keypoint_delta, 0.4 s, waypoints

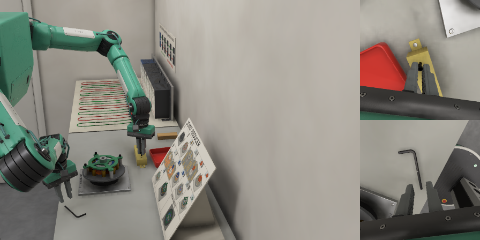R -394 780 1234, 9 99 10, -74 13 -66, 22. L -159 782 1608, 0 100 0, -95 0 31, 8. Base. Camera 843, 0 37 93, 100 -1 0

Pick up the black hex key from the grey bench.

R500500500 L483452463508499487493499515 B500500500
